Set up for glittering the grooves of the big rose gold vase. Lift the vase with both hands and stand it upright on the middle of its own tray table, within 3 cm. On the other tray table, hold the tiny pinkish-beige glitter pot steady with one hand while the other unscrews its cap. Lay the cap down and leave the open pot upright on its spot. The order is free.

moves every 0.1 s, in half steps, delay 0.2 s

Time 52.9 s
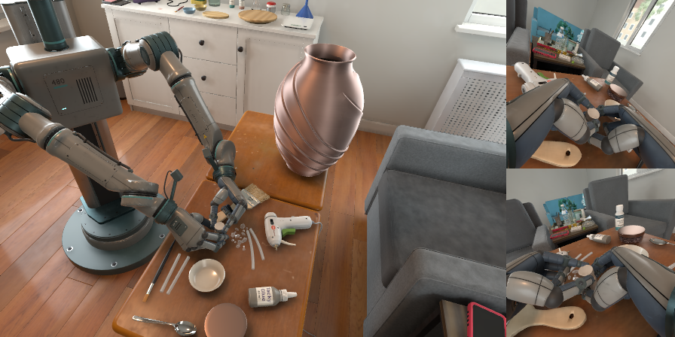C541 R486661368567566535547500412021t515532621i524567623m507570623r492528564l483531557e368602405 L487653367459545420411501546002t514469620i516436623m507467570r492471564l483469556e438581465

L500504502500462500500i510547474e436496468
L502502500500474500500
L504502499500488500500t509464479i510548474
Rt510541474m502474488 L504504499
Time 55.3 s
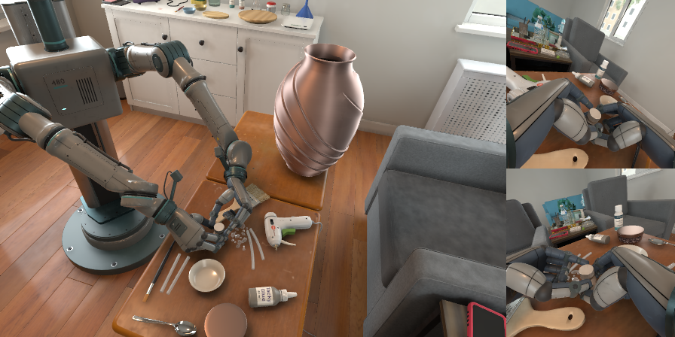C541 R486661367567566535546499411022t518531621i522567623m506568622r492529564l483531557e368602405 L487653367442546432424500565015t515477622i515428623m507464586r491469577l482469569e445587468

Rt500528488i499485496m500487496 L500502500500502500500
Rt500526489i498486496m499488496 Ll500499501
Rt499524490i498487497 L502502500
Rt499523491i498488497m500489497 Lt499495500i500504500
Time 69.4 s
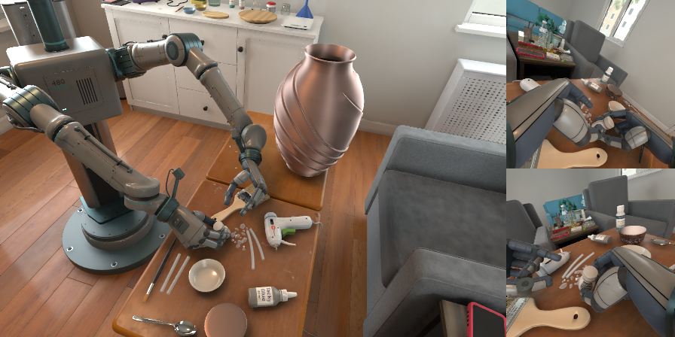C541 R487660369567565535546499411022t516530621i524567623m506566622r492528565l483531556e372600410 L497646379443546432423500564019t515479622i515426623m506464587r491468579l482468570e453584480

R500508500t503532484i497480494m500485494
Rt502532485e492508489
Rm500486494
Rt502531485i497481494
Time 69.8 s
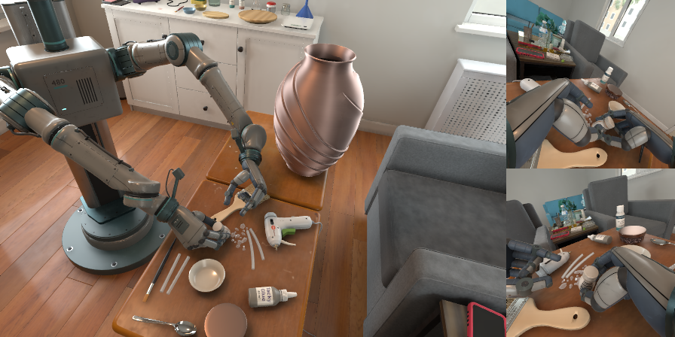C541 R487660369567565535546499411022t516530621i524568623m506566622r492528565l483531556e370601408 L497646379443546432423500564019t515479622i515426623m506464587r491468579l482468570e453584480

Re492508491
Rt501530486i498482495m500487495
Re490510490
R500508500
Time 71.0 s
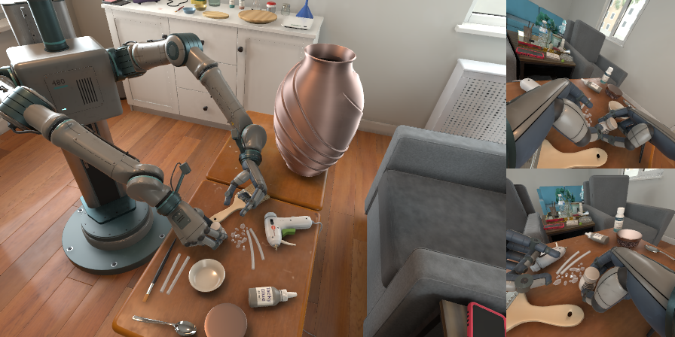C541 R485660368555578528546499411022t513530621i524567622m506567622r492528564l483531556e370599408 L497646378443546432423500564019t515479622i515426623m506464587r491468579l482468570e453584480

R505506503500500502500t501507498l501500501
R507506505t501509498
R508506507t501508498i499494499
R505504505t500503499i500498499m500499500l499500500
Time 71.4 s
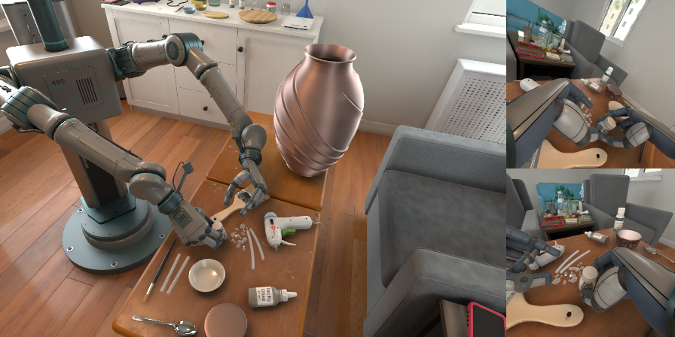C541 R486660368553580527546500411024t514529621i523568623m506567622r492529563l483531556e371600410 L497646378443546432423500564019t515479622i515426623m506464587r491468579l482468570e453584480

R503502504t500499500i500501500m500502501r500499500
R502502502502500498500t500497500i500504500m500504501
Rt500494500i500505500m500506500r500500501l501500501
R500500500505500493500t500491500i500508500m500507500r500500504l501500506
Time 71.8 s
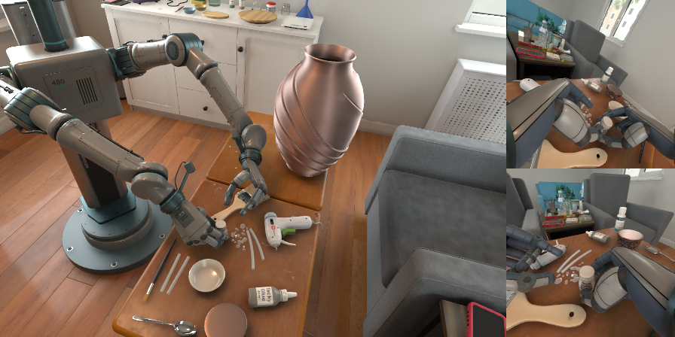C541 R486660368553580528546500411026t514528621i524569623m507568622r493529563l482531556e372601410 L497646378443546432423500564019t515479622i515426623m506464587r491468579l482468570e453584480

R500500498506498489500t501494500i500504500r499501509l500500509
R500500498508498482500r499501507l500501510 L500500500
R497502496512500479500l500500504
R498502498510500481500r500501503l500500505
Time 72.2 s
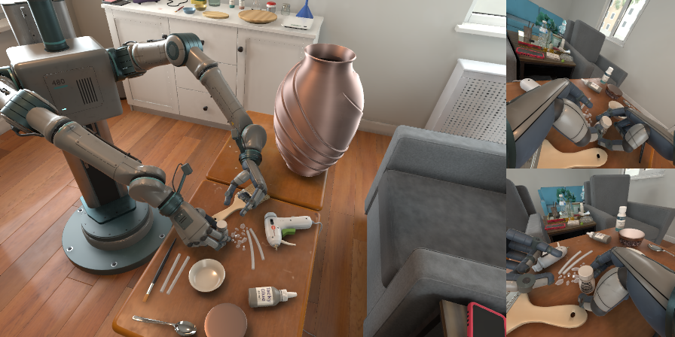C541 R487660369557576530547500412041t514520621i524577623m507575623r492528568l483531561e371601408 L497646378443546432423500564019t515479622i515426623m506464587r491468579l482468570e453584480

R500500498505500487500r500501503l500500504
R500500500503500493500r500501503
Rr499501503l500501502
Rl500501502
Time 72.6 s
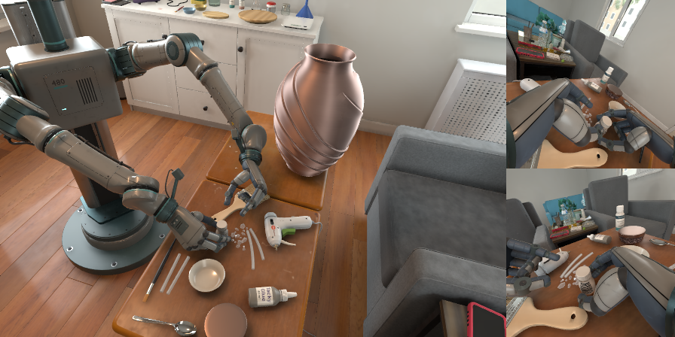C541 R487660368566566535547499412042t515519621i524576623m507576623r492530575l482531567e367603404 L497646378443546432423500564019t515479622i515426623m506464587r491468579l482468570e453584480

hold
Lt500499500r500500499
Rt501509499i500495500m500495499r500500498l501500500 L497504495500502500500t501491498i501509499m500500499r500501498l501500499
R500500502t500502500i500499500m500499500r501500500l501501501 L491508488502506498500t500498500i500501500m500499500r500500499l500500501
Rt501513497i499493499m499493498r500500498l501500499 L483516477504510497500t501489498i502511499m500501498r500501497l501500499
Rt499497501i500501500m500501501r500500501l500501501 L477520470504510497500t500504501i500496500m500500501r501500500l500500501
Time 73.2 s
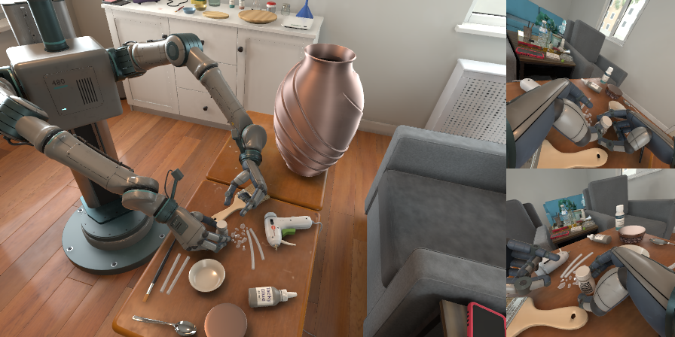C541 R487660368567566535547500412039t515521621i524575623m507575622r491531578l482532570e367603403 L497646378442546432424500565016t515477621i515428623m506464586r491469578l482468570e453584479

L475520470502508498500t499504501r501500500
Rt499492502 L479518476502506498500r500500501
Rt500497500 L484514483
Rt500499500 L489510488t500501500
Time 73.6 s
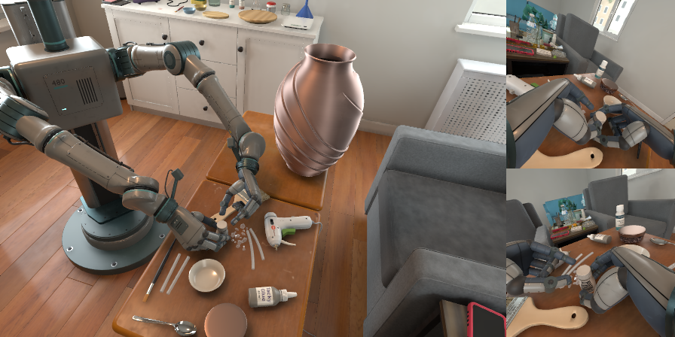C541 R487660369567566535547500412034t515524621i523573623m506573623r491531578l482532570e367603404 L492650373439548437428500570013t515475621i516429622m506464586r492469578l482468570e451589474

Rr500500499 L492506491
L495504495
hold
L498500498
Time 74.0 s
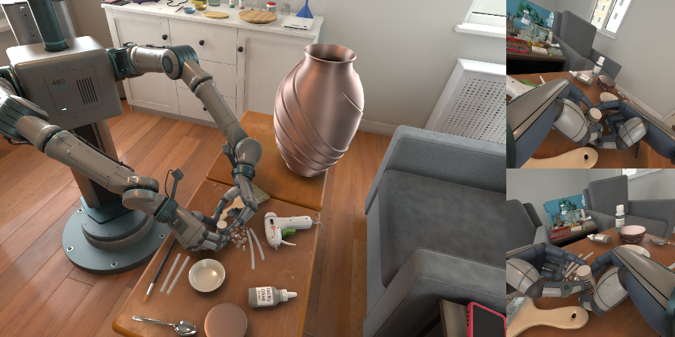C541 R487660369567566535547500412039t515521622i524574623m507574623r491531579l482533570e367603404 L489652370438549438429500571017t515478622i516427622m506464587r491469578l482468570e450591472

hold
L500500500
hold
hold
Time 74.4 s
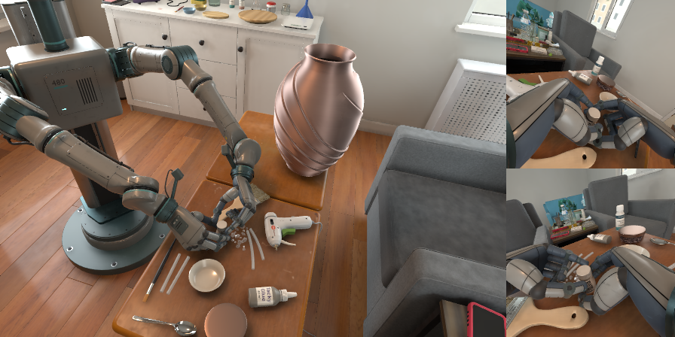C541 R487660369567566535547500412039t515521622i524574623m507574623r491531578l482533570e367603404 L489653369438549438429500571017t515478622i516427622m506464587r491469578l482468570e450591472

Re496508493
Re494512489
R500502500e494514489
R500500500e490512490
Re489516488
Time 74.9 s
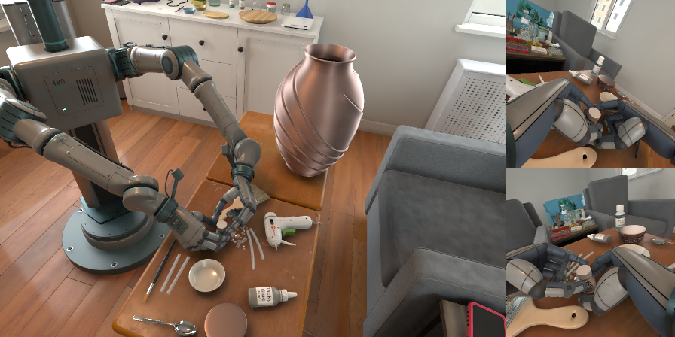C541 R487660369567566535547500412039t515521622i524574623m507574623r491531578l482533570e366604402 L489653369438549438429500571017t515478622i516427622m506464587r491469578l482468570e450591472

Re489518488
R500502498e489524488
Re487526488
Re488520490
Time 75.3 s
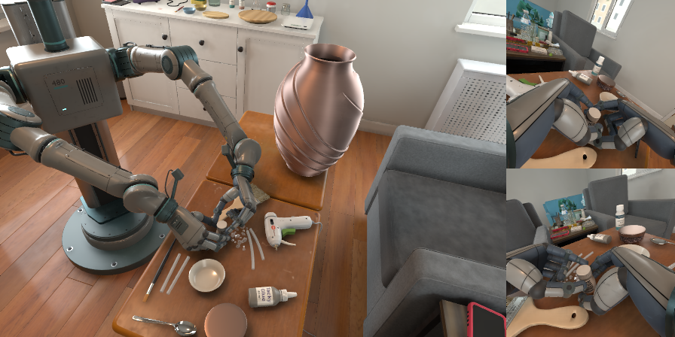C541 R487660369567566535547500412039t515521622i524574623m507574623r491531578l482533570e364607400 L489653369438549438429500571017t515478622i516427622m506464587r491469578l482468570e450591472

hold
hold
R500500502502506502500e500492502 L502498500500506500500
R500498500502512502500 L504498497500512500500
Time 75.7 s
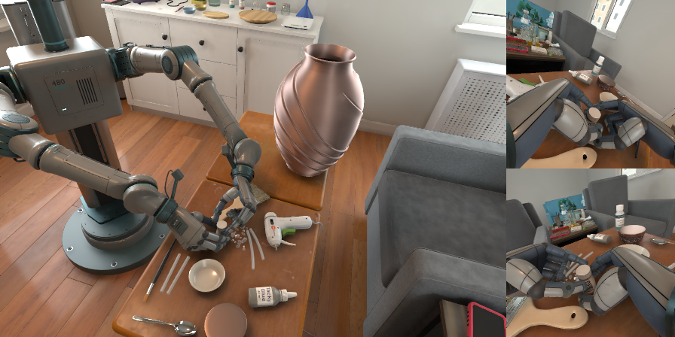C541 R487660369567566535547499412039t515521622i524574623m507574623r491531578l482533570e362611398 L489653369438549438429500571017t515478622i516427622m506464587r491469578l482468570e450591472

hold
hold
hold
hold
